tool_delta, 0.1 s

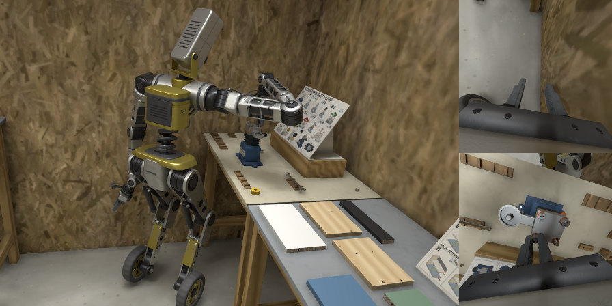R 196 446 1571, 0 100 0, -68 0 73, 12. L -549 1082 1727, -51 86 2, -9 -8 99, 40. Base. Camera 1448, 4 36 93, 99 -11 0

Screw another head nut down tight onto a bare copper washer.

R501500501500500559488 L500500500 B500500500
